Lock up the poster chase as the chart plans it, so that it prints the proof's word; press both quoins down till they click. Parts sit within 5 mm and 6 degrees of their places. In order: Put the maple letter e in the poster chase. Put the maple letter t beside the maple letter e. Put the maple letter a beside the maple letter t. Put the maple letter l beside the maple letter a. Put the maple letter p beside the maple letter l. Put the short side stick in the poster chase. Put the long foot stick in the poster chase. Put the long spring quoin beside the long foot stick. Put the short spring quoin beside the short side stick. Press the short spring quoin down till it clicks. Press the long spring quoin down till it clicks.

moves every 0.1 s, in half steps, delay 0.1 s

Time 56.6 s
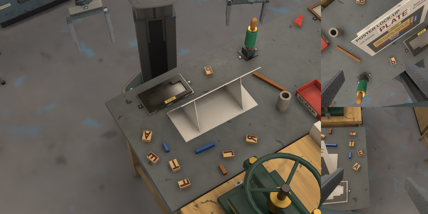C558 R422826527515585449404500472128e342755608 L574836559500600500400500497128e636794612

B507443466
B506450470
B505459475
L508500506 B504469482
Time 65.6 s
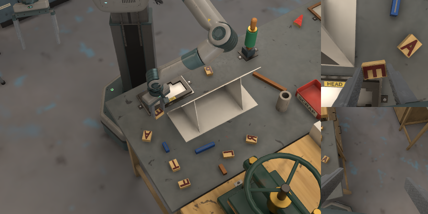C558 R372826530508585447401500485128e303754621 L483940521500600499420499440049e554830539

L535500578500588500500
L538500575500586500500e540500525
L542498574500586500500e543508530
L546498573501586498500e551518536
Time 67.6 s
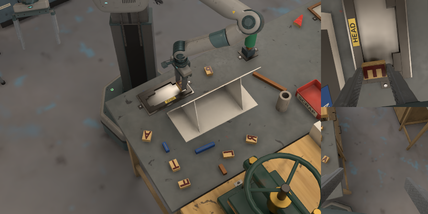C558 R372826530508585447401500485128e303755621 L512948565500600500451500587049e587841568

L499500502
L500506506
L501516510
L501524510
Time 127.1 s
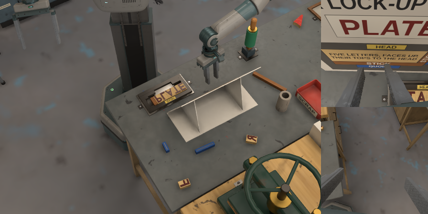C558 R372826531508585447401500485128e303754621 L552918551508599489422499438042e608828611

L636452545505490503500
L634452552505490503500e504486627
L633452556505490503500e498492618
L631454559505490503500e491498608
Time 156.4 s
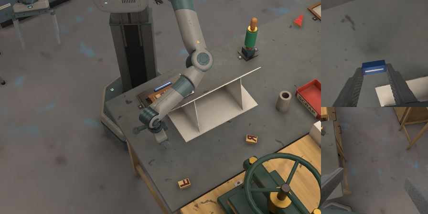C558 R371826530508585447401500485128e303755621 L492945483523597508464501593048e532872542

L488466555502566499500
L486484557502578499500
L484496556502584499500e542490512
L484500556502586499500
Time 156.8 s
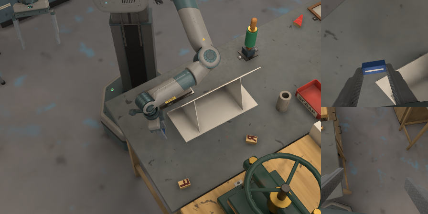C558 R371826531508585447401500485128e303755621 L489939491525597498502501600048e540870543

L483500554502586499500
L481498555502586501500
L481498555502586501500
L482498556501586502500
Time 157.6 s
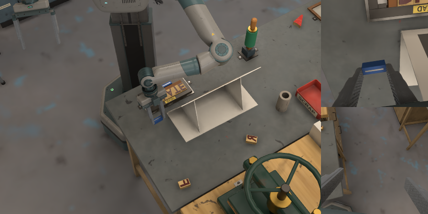C558 R372826531508585447401500485128e303755621 L482940510512597478588500547048e555866549

L478500559502586499500e535482514
L478500559500586500500e532480512
L479500561500586500500e534478512
L479498561501586502500e530476511
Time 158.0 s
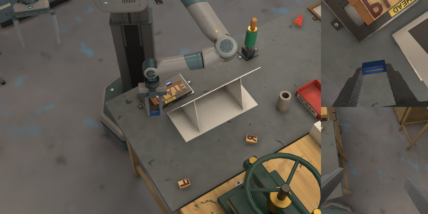C558 R372826530508585447401500485128e303755621 L478940520500597475600499496048e561862551

L477500564502586501500e527478509
L477500564502586499500e522476505
L479500563500586500500e518476504
L479504570500584500500e513480501
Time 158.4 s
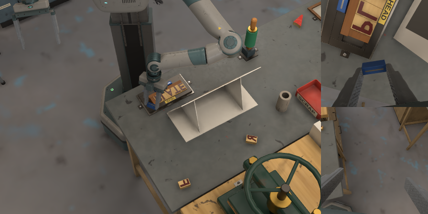C558 R372826530508585447401500485128e303755621 L474940530487597479585499447048e565858552

L477510578500580500500e506490500
L480524572500564500500e496504499
L487538551502538499500
L493540527
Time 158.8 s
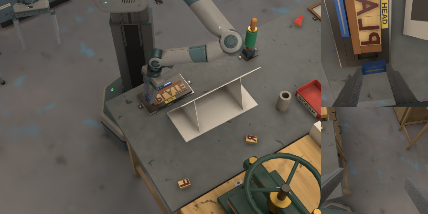C558 R372826530508585447401500485128e303755621 L470943542480597486553499415048e567856553

hold
hold
hold
hold
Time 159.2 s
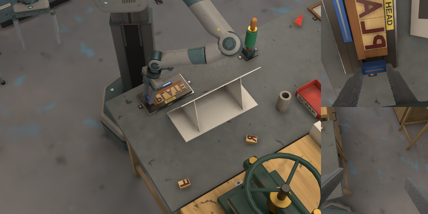C558 R372826530508585447401500485128e303755621 L470947544479597488550500413048e565859553

L501506502493502498500
L501512502486502495500
L499516502486502493500
L501512502488500495500
L505508503
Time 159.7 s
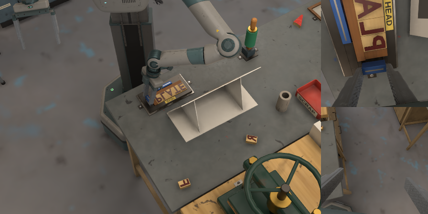C558 R372826530508585447401500485128e303755621 L470949544481597483549494413048e564862553

L508506506
L508506506
L503506505
L502506506
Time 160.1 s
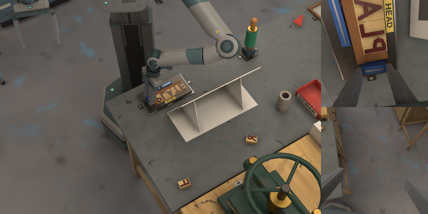C558 R372826530508585447401500485128e303755621 L470951545483596480549491413048e564864554

L500504508
L500504508504500501500
L502504506507500502500
L502508501509500504500
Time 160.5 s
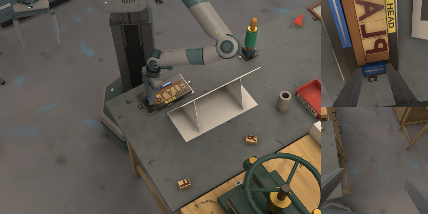C558 R371826530508585447401500485128e303755621 L470952545482596480549491413048e564865554

L502510499510500506500
L502510499510500506500
L501510498
hold
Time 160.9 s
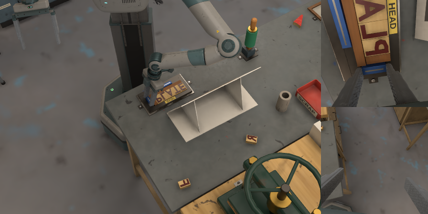C558 R372826530508585447401500485128e303755621 L470953545479597486550498413048e565864555

hold
hold
L501500502500500500510
L501500502500500500507
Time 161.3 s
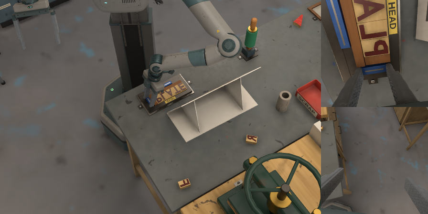C558 R372826530508585447401500485128e303755621 L470954545479597487550500413048e566864555

L501498502
L501488502e498486492
L501478504503500495500
L505472505512500476500
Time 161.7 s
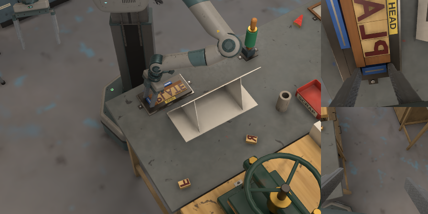C558 R372826530508585447401500485128e303754621 L470954545479597487550500413055e565863555

L508472506524500458460
L505478505523500461460
L503486503514500476474
hold
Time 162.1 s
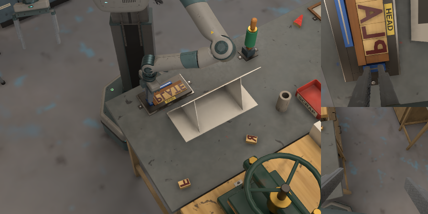C558 R372826530508585447401500485128e303754621 L471950545495600497550500413015e555858546

hold
hold
L501502502
L500510500
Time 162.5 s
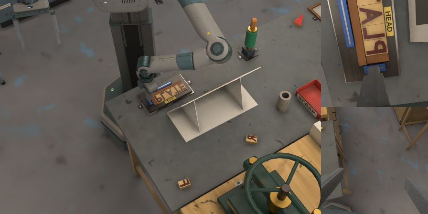C558 R372826531508585447401500485128e303754621 L471949546500600500550500413000e553857544

L501518502
L501522502
L501520502
L501518502
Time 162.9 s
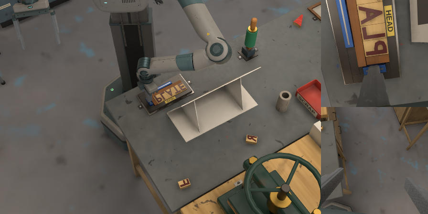C558 R371826530508585447401500485128e303754621 L471952545500600500550500413000e552859544

L501516502
L501518502
L502524501
L502526501
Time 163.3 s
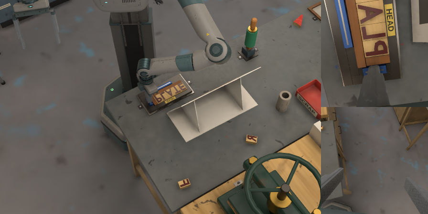C558 R372825531508585447401500485128e303754621 L471953545500600499550500413000e552860545

L503530503
hold
hold
L503512503
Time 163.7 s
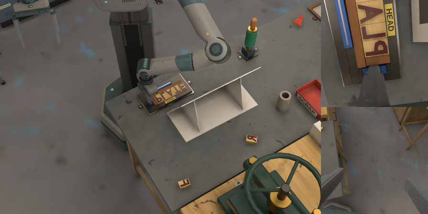C558 R371826531508585447401500485128e303754621 L471954545500600499550500413000e552860545

L503494505e503492497
L509476512
L519458524
L538456550
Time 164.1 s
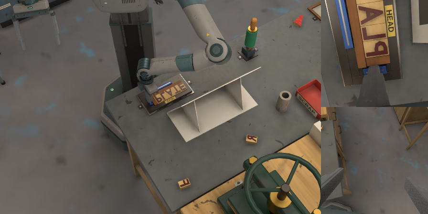C558 R371826530508585448401500485128e303755621 L472952546500600500550500413000e552859544

L557468576
L571486595
L572500595e567506549
L560512579e553510544
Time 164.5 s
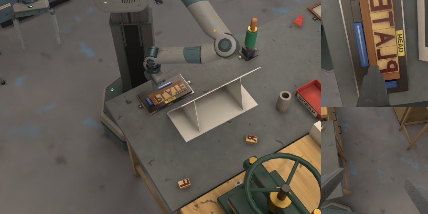C558 R371825531508585447401500485128e303755621 L481947559500600499550499413000e561857549

L544522559
L524526535
L510526516
L503522505
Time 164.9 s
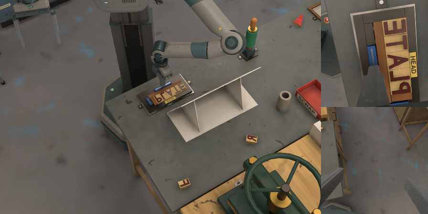C558 R372826530508585447401500485128e303754621 L488951568500600500550500413000e569860556

L501518502
L501518502
L501518502
L501520502
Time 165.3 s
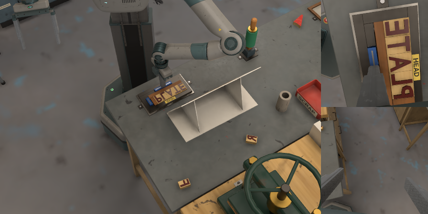C558 R372826530508585447401500485128e303754621 L488953568500600500550500413000e569862557

L501526502
L501528502
L501532502
hold
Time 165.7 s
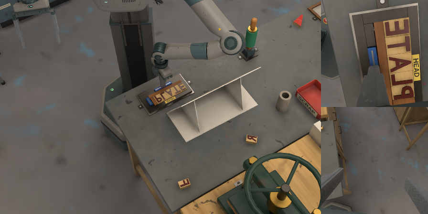C558 R372826531508585447401500485128e303754621 L488954568500600499550499413000e569862557

hold
L501514502
L501494502e501494498
L500468500e504478493
L497438497499500502540e505460486
